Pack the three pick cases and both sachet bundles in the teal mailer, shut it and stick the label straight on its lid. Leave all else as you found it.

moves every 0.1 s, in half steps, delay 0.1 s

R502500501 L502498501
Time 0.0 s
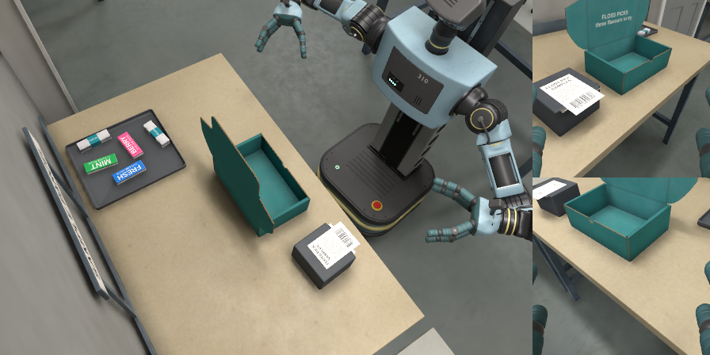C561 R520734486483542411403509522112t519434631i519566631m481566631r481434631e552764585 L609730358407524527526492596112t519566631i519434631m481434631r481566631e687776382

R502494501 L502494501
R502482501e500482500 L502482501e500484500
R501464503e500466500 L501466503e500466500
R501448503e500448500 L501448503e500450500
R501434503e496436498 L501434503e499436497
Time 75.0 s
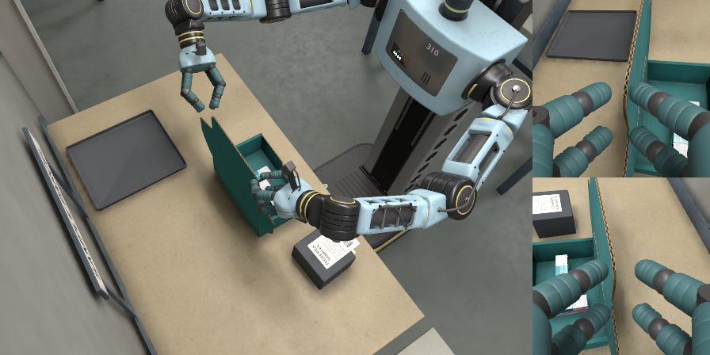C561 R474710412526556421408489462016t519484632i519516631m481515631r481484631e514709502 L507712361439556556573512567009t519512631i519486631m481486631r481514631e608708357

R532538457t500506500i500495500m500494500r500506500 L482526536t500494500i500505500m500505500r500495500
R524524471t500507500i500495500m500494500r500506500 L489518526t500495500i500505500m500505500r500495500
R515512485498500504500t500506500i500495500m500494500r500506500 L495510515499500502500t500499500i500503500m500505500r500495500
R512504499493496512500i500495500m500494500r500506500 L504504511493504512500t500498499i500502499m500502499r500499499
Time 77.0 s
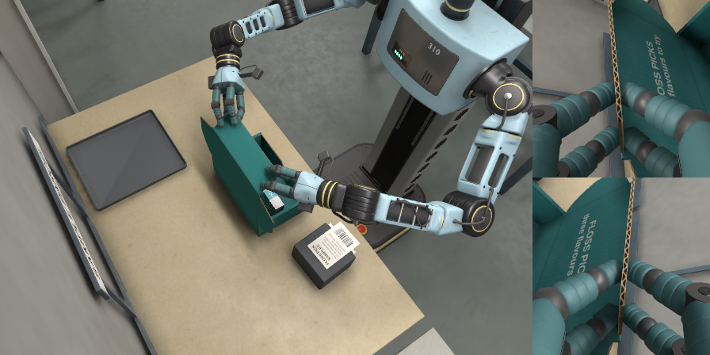C561 R487722410506535407464414465000t519496631i519510631m481507631r481493631e524730520 L512722371417536543547586519000t519504631i519491631m481493631r481507630e628731357

R505526502485496553500 L504526506459504534500
R505526502484498552500 L503526503460502535500
R504524502483500547500t500506498i500490496m500490496r500511495 L503524503465500535500t500494498i500511496m500508497r500490496
R502516501489500530500t500502500i500497499m500497499r500504499 Lt500498499i500504499m500503499r500497499
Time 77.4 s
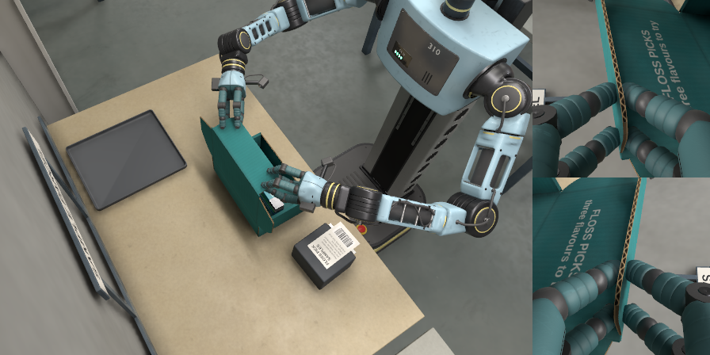C561 R488725410498526404493404474000t519495631i519509631m481507631r481493631e528735523 L512726372411527538527596496000t519505631i519491631m481493631r481508631e632735358

R501506498496502509500t500499500i500501500m500501500r500499500 L499506502494500508500t500501500i500499500m500499500r500501500
R499498497505502489500t500497499i500504500m500503500r500497500 L497498501508500492500t500503500i500496500m500497500r500503500
R499492497509502475500t500495499i500505500m500505500r500495499 L497492501517500481500t500505500i500495500m500495500r500505500
R498486499512500468500t500483499i500516499m500515499r500486499 L498486499522498475500t500516500i500485500m500485500r500514500
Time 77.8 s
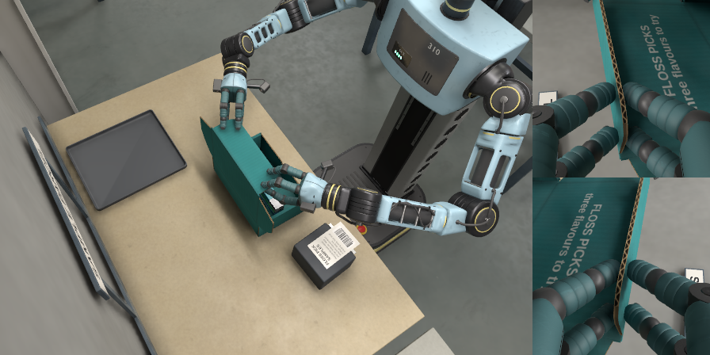C561 R487726410496524403498403476003t519493631i519512631m481510631r481491631e530737524 L512726372410524537523597492003t519507631i519488631m481490631r481510631e634738360

R500484500513500466500t500486500i500517499m500516499r500488500 L500484500525498474500t500514500i500484500m500484500r500511500
R498482499514500464500i500515499m500511499 L501484498527498475500i500486499m500489500r500508500
R498484499514502464500i500506500m500503500 L499484497527498475500i500491499m500497500
R498482499513504466500i500499500m500499500 L497482497527496475500i500496499m500501500
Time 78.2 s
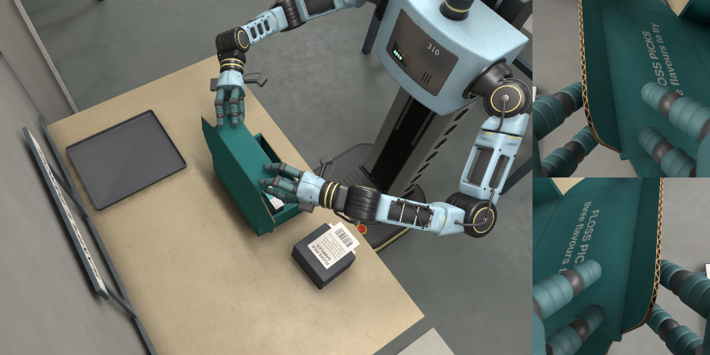C561 R487724410501531405480407469035t519478631i519529630m481524631r481479631e527734522 L512725371414531540536593505035t519522631i519471631m481476631r481521631e631734358

R496484498511504465500i500493501 L496482498527496475500i500501500m500502500
R496482498511504465500i500492501 L496482498528496475500i500507501
R497482503511504465500m500499500 L500482496528496475500i500509501
R496478520511504470500i500497500 L517478486524496480500
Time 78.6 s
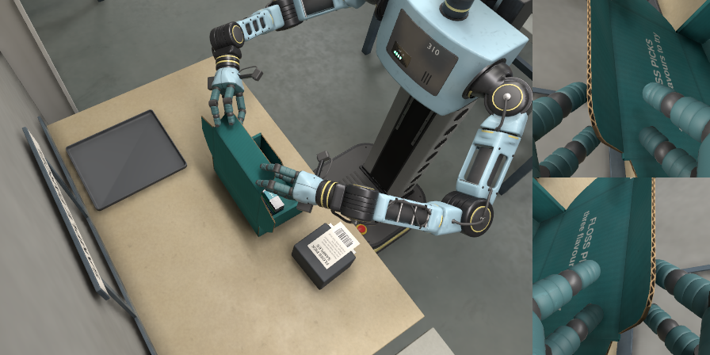C561 R486722409506536407462415464030t519478631i519524631m481523631r481478631e524731520 L511722371418537543548585520034t519522631i519472631m481478631r481522631e628731357

R494472543509504475500r500501500 L537472475518496484500t500498500i500505500m500502500r500498500
R492468562508504482500t500504499i500494498m500495499r500506498 L555468465514496484500t500497499i500503499m500504499r500496499e531476474
R487468569512506483500t500502500i500498500m500498500r500502500 L557468460510494483500t500494498i500507497m500509497r500490497
R475482552523514477500t500503500i500495499m500496500r500505499 L537482455510488467500t500498499i500504499m500503499r500497499
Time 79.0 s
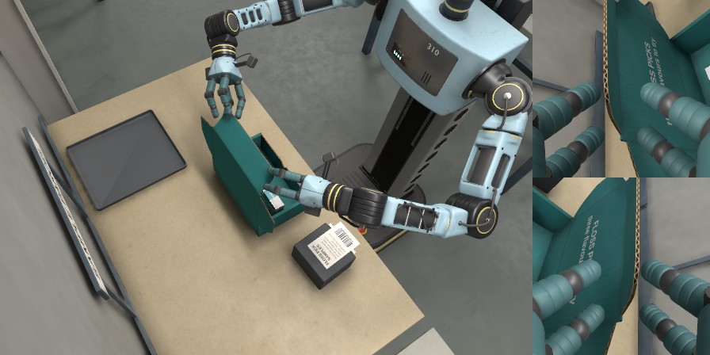C561 R485718416509540409450422461024t519480630i519520631m481521630r481481631e523728521 L516718367420540545556577530025t519520631i519479631m481480631r481519631e629728355

R462502531538520469500t500499501i500501501m500501501r500499501 L513502451512480453500t500501501i500500501m500498501r500502501
R452522516550526461500t500499500m500500501 L494522449514474438500
R448534510558530458500t500499500 L489536447514470430500m500497501
R442538512561532457500i500501500 L488538442513468427500
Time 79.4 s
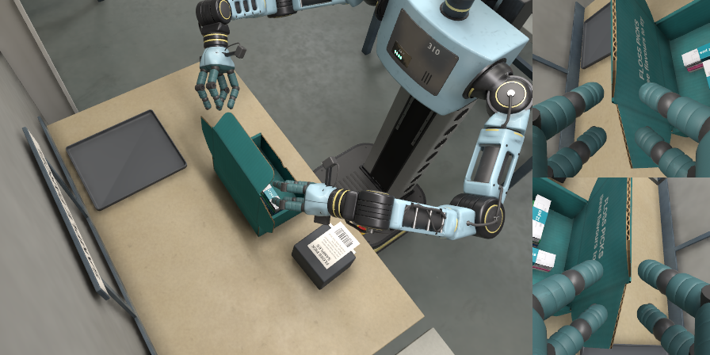C561 R479719421508556418434441453023t519480631i519520631m481520631r481481631e520722521 L519719359428556541570559541024t519520631i519480631m481481631r481519631e628722351

R441536515560532459500r500499500 L490536439512468429500
R445530515554530463500 L492530444511470435500
R457524514546524470500 L494524454510474448500
R472516509530518481500 L498516471505482463500
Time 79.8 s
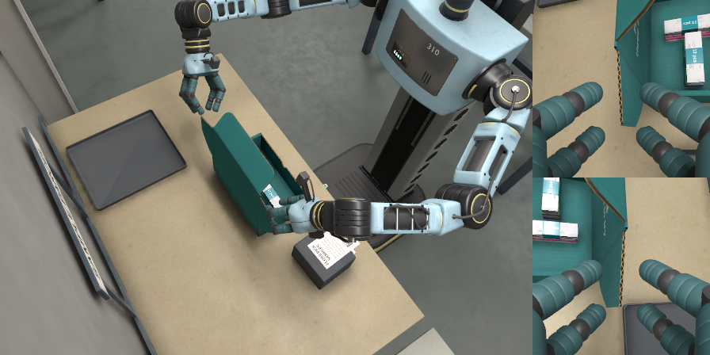C561 R469726423512577437416473452024t519480631i519520631m481520631r481480631e515712510 L517726350447577536578527556024t519520631i519479631m481480631r481519631e616711352

hold
hold
hold
hold
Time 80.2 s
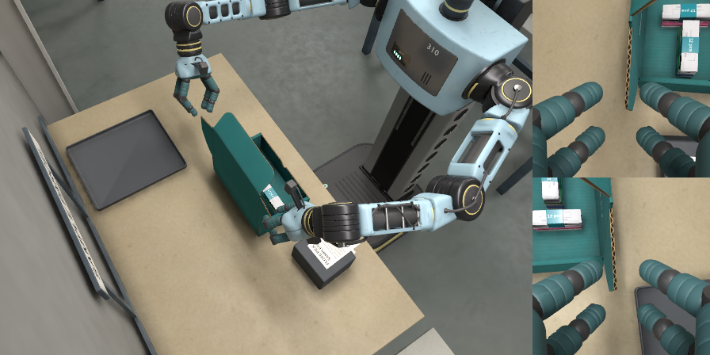C561 R467727424513582444412483455024t519480631i519520631m481520631r481480631e514708504 L517727347455582535577516561025t519520631i519479631m481480631r481519631e610706354

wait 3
R504498500
R506498501
hold
hold
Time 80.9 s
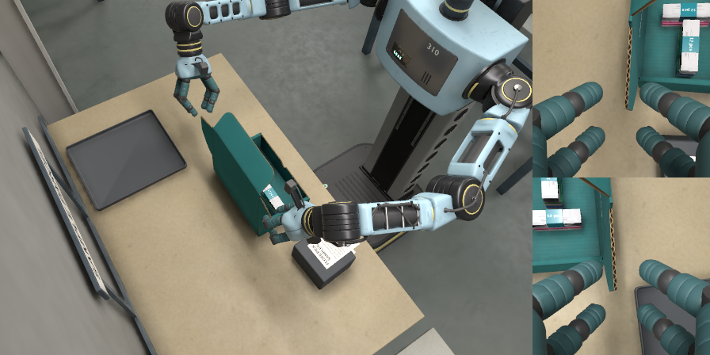C561 R467727424513582444412483455024t519480631i519520631m481520631r481480631e514708504 L517727347455582534577516561025t519520631i519479631m481480631r481519631e610706355

hold
R510518491t500505500i500495500m500494500r500506500 L494518513499502502500
R514536482 L488534523499504502500t500495500i500506500m500505500r500495500
R519548476i500495500m500494500 L483548529
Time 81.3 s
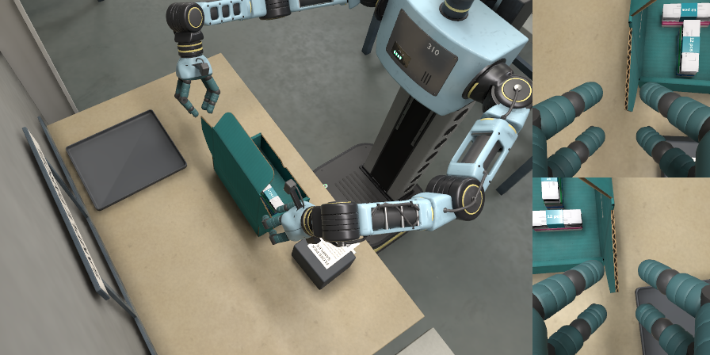C561 R467728424513582444412483455022t519481631i519519631m481519631r481481631e514708504 L517728347455582534577517561025t519520631i519479631m481480631r481519631e610706355

R518548475t500505500i500495500m500494500r500506500 L483548529t500494500i500506500r500494500
R518548475i500495500m500494500r500506500 L485548528t500494500i500506500m500505500r500494500
R517542477t500505500i500495500m500494500r500506500 L486544527t500495500i500506500m500505500r500494500
R514532484t500505500i500495500m500494500r500506500 L492532518t500494500i500506500r500494500
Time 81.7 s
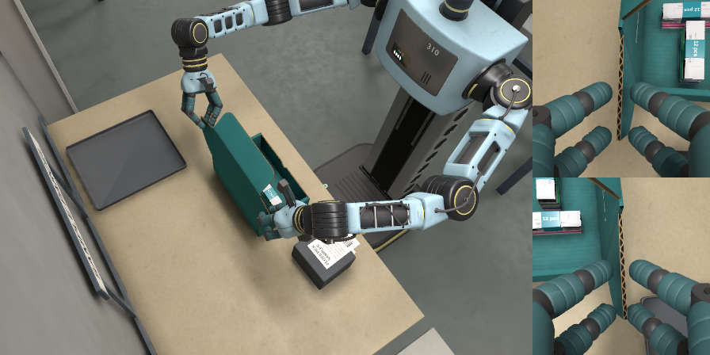C561 R470736420513582444412483455009t519488631i519512631m481510632r481489631e515712503 L513736352455582535578517560009t519512631i519487631m481486631r481513631e609710356

Rt500505500i500495500m500494500r500506500 Lt500494500i500506500m500505500r500494500
Rt500505500i500495500m500499499r500501499 Lt500494500i500506500m500505500r500494500
R507502499t500501500i500499500m500497499r500502499 L503500503500498500500t500499499i500501499r500499499
R509502500502512495500t500502499i500494497m500491496r500507497 L505500504504486495500t500498499i500504498m500501499r500497499
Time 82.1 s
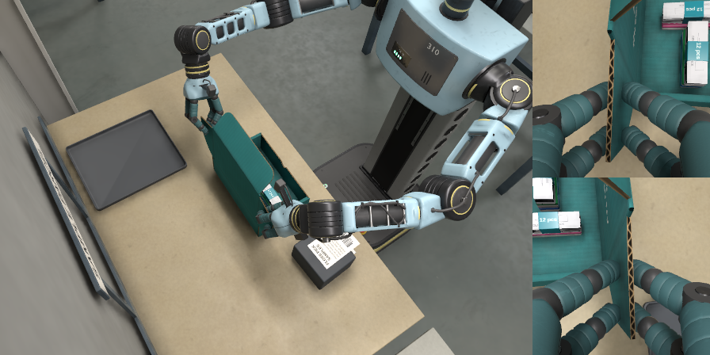C561 R471739418513582444412483455000t519493631i519509632m481509632r481492632e515714502 L512739354455582535578517560000t519507632i519491632m481490631r481507632e608712357

R512502503505526489500t500505497i500489495m500486494r500512495e498500514 L508500508509474491500t500495498i500509496m500506497r500493497
R515500505507540484500t500507496i500486493m500483492r500514493e497502516 L512500512512460488500t500491497i500514494m500511495r500488495
R520500504509548480500 L513500515515452485500t500490496i500515494m500514494r500487494
R523500503508552477500i500488494m500484493r500513494 L514498517518448484500
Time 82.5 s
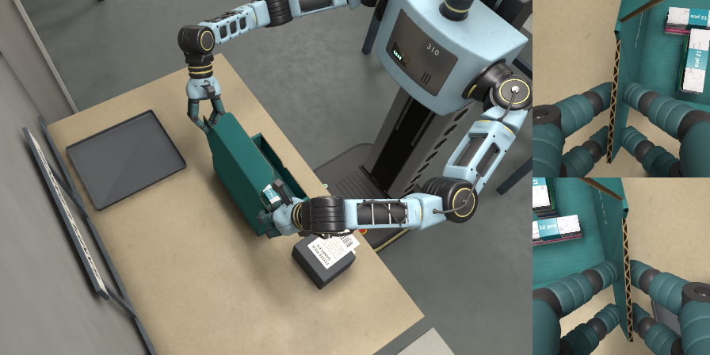C561 R472739418510583445406489467000t519493630i519507631m481508632r481494631e515714504 L513740355454583532569511571000t519507631i519492631m481490631r481505631e610713357

R523498502506554476500t500507497i500489495 L512498518518446484500r500490495e518508493
R524498500504554476500 L511498520520444485500
R527498499502556475500 L509498524521444487500
R528498497500556476500 L508498526522444490500
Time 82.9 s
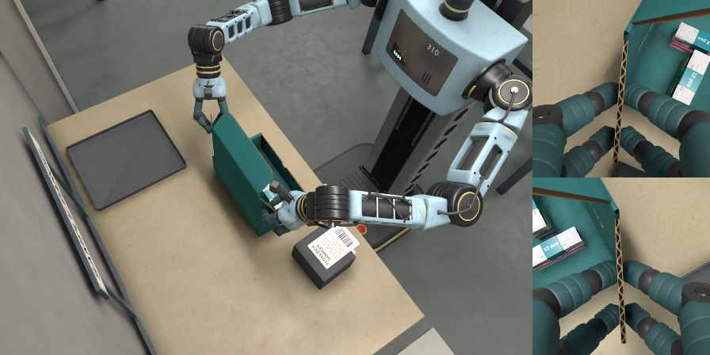C561 R475739419504584446400502495000t519492630i519507630m481508632r481494631e516716508 L515739357453584526546498589000t518507631i519493631m481490631r481505631e613715355

R528500495497556477500 L508500527521444492500
R527500492494556478500 L508500527521444496500
R526500490492558479500 L503500528521442498500
R525500489491558481500 L500500529522442501500
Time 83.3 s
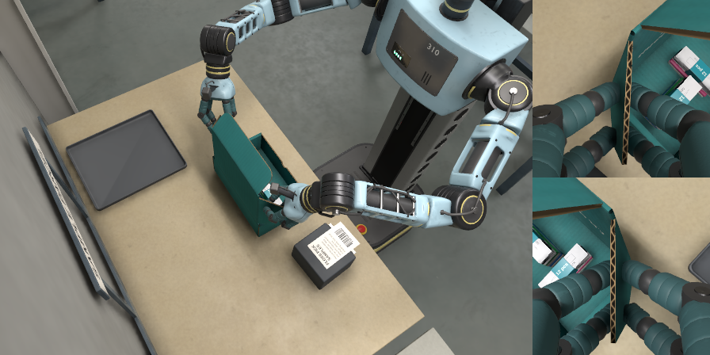C561 R478739419499584445403512522000t519492630i519507630m481507632r481493631e517718511 L516739360450584521521488597000t518507631i519493631m481491631r481505631e616718354

R525500487488558482500 L499500528522444501500
R524500485486556483500 L497500527522444505500
R523500484485556485500 L494500528521444507500
R521500481484556486500 L492500527520444509500
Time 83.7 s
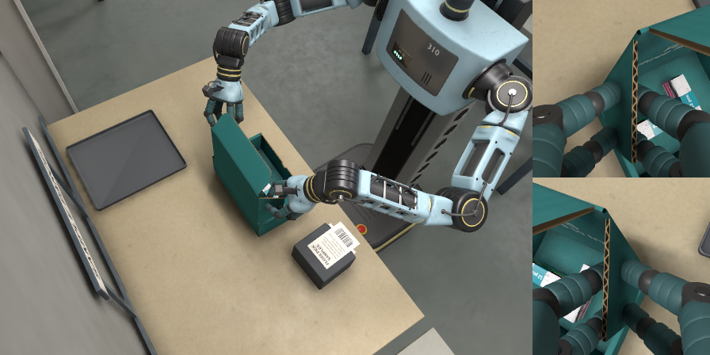C561 R482739417488581443418525552000t519492631i519507630m481507632r481493632e518721513 L516739364443581512486476596000t519507632i519493631m481491631r481506631e619721355

R520500480481556487500e509518504 L491500526519444511500
R520502480479556488500 L489500526519444513500e501522512
R521504483476552494500 L491502526516448518500
R525510493473536508500 L504508526506462527500
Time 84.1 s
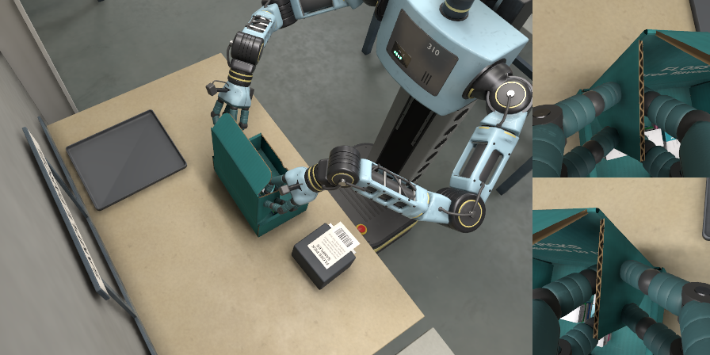C561 R484739414475577441440535572000t519492631i519507630m481507632r481492632e520724514 L514739367436577501460465585000t519508632i519493631m481492630r481506631e620725356

R533516506471520522500i500491496m500486493 L518516528493478536500
R538522517470508533500 L531522529482492540500t500489494i500512494m500511495r500487493
R541526520471502540500 L535526529476498544500
R539530520471500542500 L535530529474502543500
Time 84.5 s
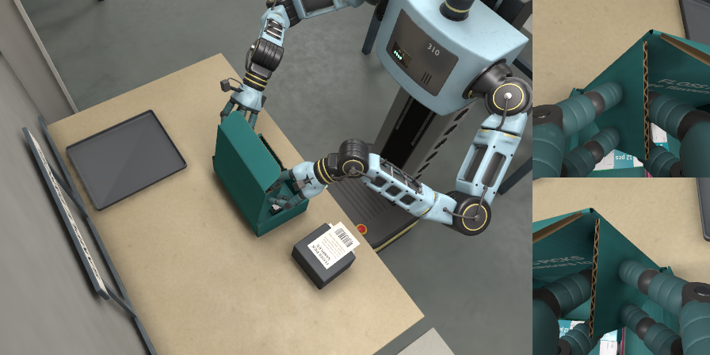C561 R487741414461566436446539574000t519491631i519506630m481506631r481491632e523729521 L516741370426567491454460580000t519508632i519493631m481492630r481507632e626731357

R538534519470498544500e568554563 L536534527472502544500e584564533
R536536518472496544500e583566554 L534536526470504544500e583572550
R533538519473496545500t500509496i500492497m500487494r500516492e596572545 L532538523469504541500e583574565
R531540520477494547500e604570537 L531540520467506540500e580570572
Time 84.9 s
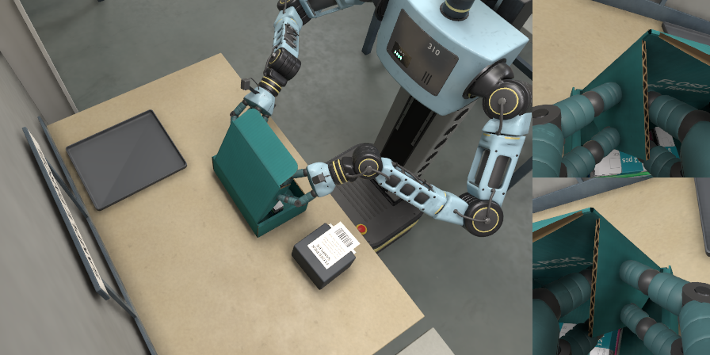C561 R493746418447543427436536567000t519491631i519506630m481506631r481491632e533737531 L521746374412543482464464586000t519508632i519493631m481492630r481507631e639740361

R528542521482492547500e609566531 L529542517464508537500t500492496i500509496m500508497r500490495e577562578
R523542521490490548500e606558523 L529542513460512531500t500497499i500503499m500503499r500496499e571552577
R519540521496488549500e593544517 L527540508457512523500t500501500i500499500m500499500r500501500e560540568
R511530520506488540500e553518519 L523530502458514510500t500504500i500497500m500497500r500503500
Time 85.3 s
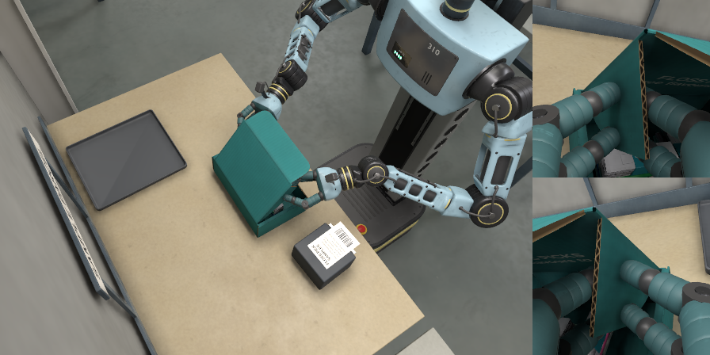C561 R497752421442522421425525562000t519491631i519507630m481507631r481492632e548747537 L526752376405522480474475593000t519508632i519492631m481492630r481508632e651750372

R505520518514486532500 L517520497465514500500t500505500i500496500m500495500r500505499
L509510495476510496500t500515500i500485500m500483501r500516499
R499504506509494510500 Li500483499m500481500r500514499
Rt500509496r500517492 Lt500509500i500488500m500483500r500510500
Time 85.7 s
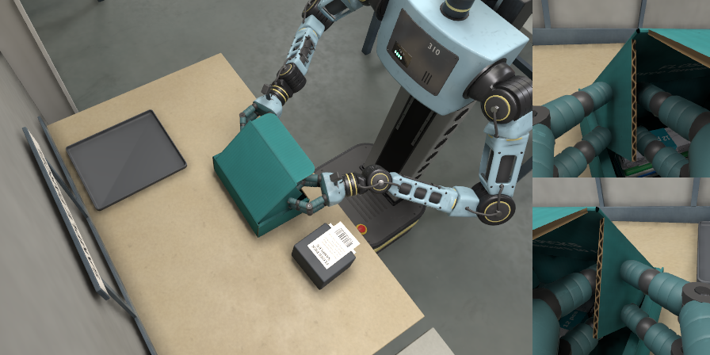C561 R497755423444517419419510558000t519491631i519507630m481507631r481492632e554748540 L528755376403518482480490598013t519515632i519486631m481485631r481514631e657751374

Lt500502499i500497500m500497500
Lm500504500r500501500
Li500502500
hold
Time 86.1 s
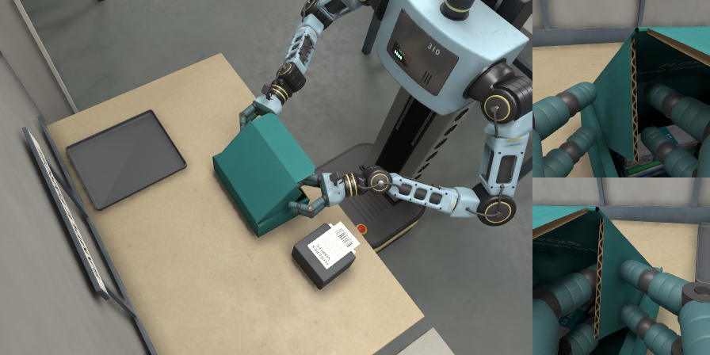C561 R497755423444518419419507558000t519491631i519507630m481507631r481492632e553747540 L528755376403518483481493598031t519523631i519476631m481474631r481523631e657751373

hold
hold
L503498499
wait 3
Rt500510495i500492497m500488495r500517491 L524494515
L547488527i500501500r500499500
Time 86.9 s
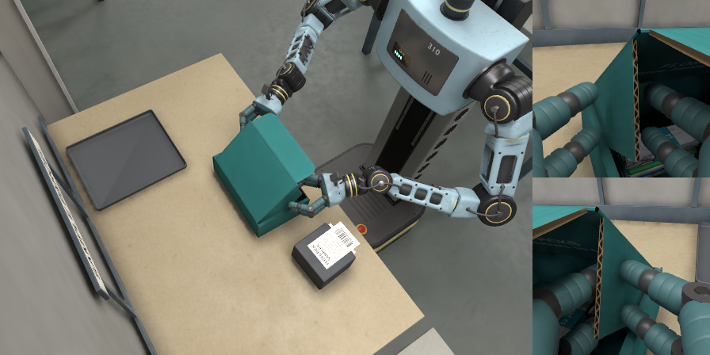C561 R497755423444518419419507558000t519491631i519507630m481507631r481492632e553747540 L528755375403518483481493598030t519523631i519476631m481477631r481523631e657751373

L573482523501504492500t500496500i500506499m500506499r500494499
L586476509505508483500t500501500i500501500m500500501r500499500
L590460485511518465500t500497499i500505499m500505499r500495499
L585440472518526449500t500501500i500499500m500499500r500502500
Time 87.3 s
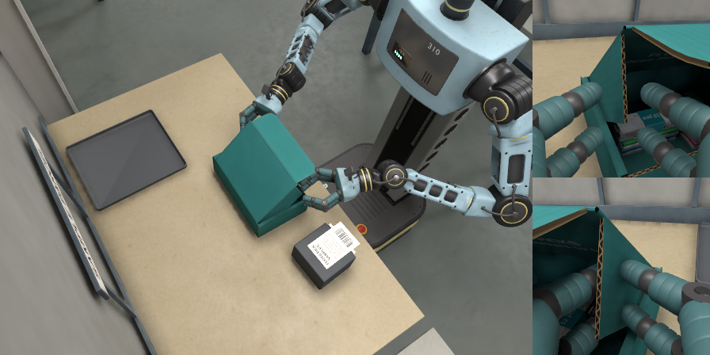C561 R497755423444518419419507558000t519492631i519507630m481507631r481492632e553747540 L537753378404521484482492598025t519521631i519479631m481479631r481520631e665747372

L561410481520526441500m500499500
L536388503518522440500
L507382544511516446500
L486392581502510451500e343490470
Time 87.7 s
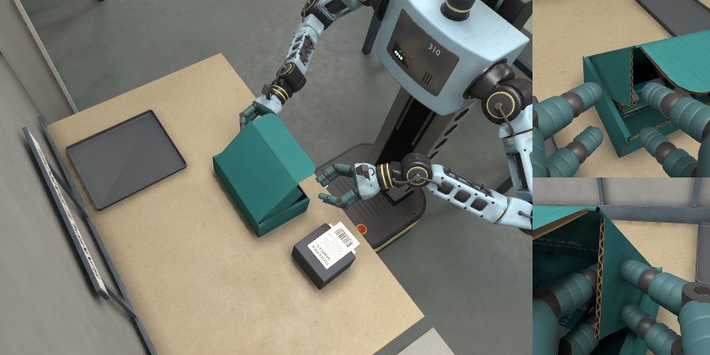C561 R497755423444518419419507558000t519492631i519507630m481507631r481492632e553747540 L547739376414550500491486599026t519522631i519479631m481478631r481522631e668723352

L466418612495502456500e292514496
L452442628489496460500
L441466634486492463500
L437482634486490468500
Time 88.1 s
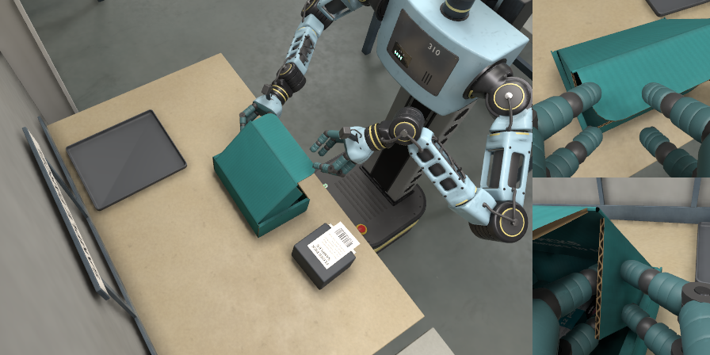C561 R497755423444518419419507558000t519492631i519507630m481507631r481492632e553747540 L542728392428569500489489599027t519522631i519479631m481478631r481522631e640723349

L438504621486488472500
Rt500507497i500494498m500491497r500513494 L444524602487490475500
Rt500503499i500498499m500497499r500504498 L461546568490492483500e423496556
Rt500499500i500501500m500501500r500499500 L479562537e472510529
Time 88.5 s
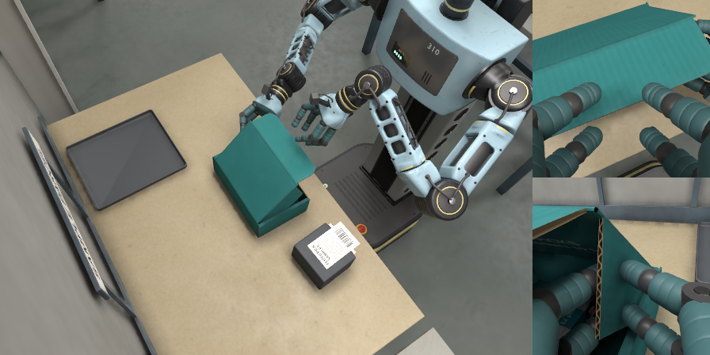C561 R497755423444518419419507558000t519491631i519507630m481507631r481492632e553747540 L533728408439579491483497598027t519522631i519479631m481478631r481522631e609721361

Rt500497500i500504500m500503500r500497500 L494562513e507520505
Rt500496499i500506500m500505499r500495499 L499554502
Rt500485499i500516500m500517499r500484499 L501534498
Rt500488500i500513500r500487499 L503520499
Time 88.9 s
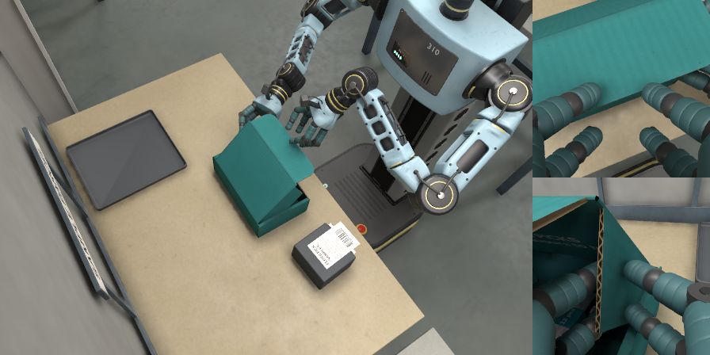C561 R497755423444518419419508558005t519488631i519510630m481510631r481489632e553747540 L530737413442581488481501598027t519522631i519479631m481478631r481522631e606723365

Rt500493501m500510500 Li500499501
Rt500499500i500504500m500503500r500497500
hold
hold
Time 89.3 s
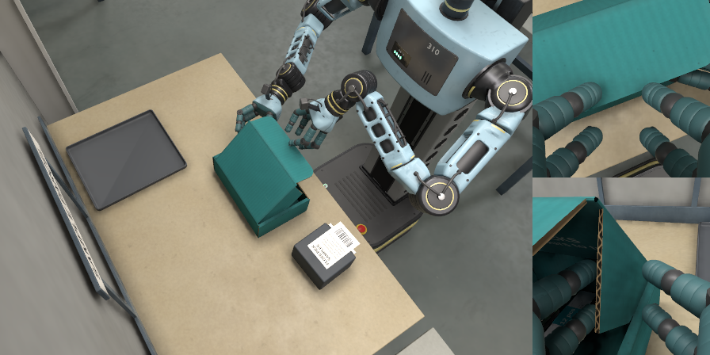C561 R497755423444517419419508557029t519477631i519522631m481524631r481477631e553747540 L530740413442581488481501598027t519522631i519479631m481478631r481522631e607724364

Li500498500
hold
R501498498
Li500498501
Li500498501
hold
Li500497501
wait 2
R525494513
R544490528502498501500m500499500r500501500
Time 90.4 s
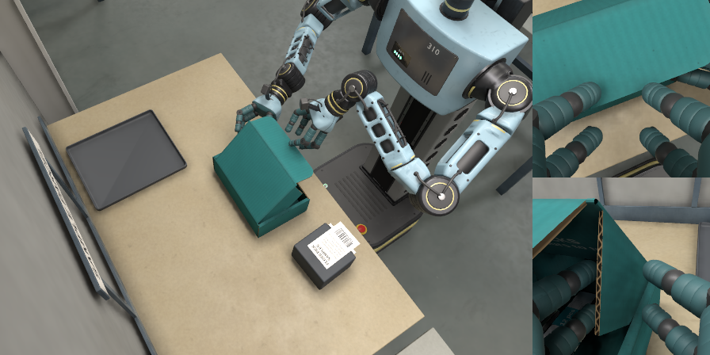C561 R497755423444517419419508557029t519477631i519523631m481523631r481477631e553747540 L530740413442581488481501598027t519522631i519478631m481478631r481522631e607724364

R549488552510494498500t500503499i500495499m500494499r500507498
R534490566518488493500t500499500i500501500m500499500r500501500
R501492562529478484500t500503500i500496500m500495499r500505499
R469492550537468477500t500499501i500501501m500501501r500498501
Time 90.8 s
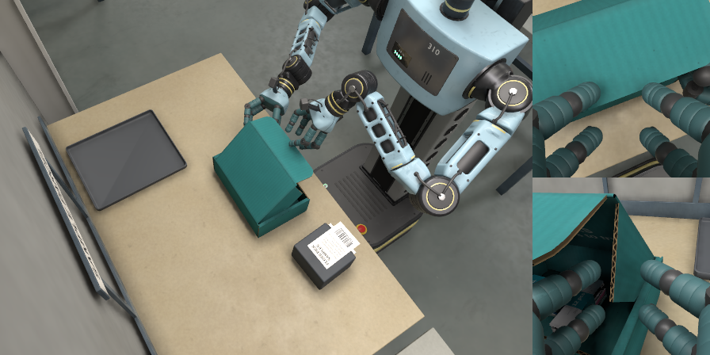C561 R503754430447521418417506556026t519478630i519521630m481521631r481480630e554743548 L530740413442581488481501598028t519522631i519478631m481478631r481522631e607724364

R442486538537464475500 L502502501
R422474523535468476500t500499500 L504506502i500499500
R414460508527472479500 L507512503
R414448486520472480500m500501500r500499500 L511516505
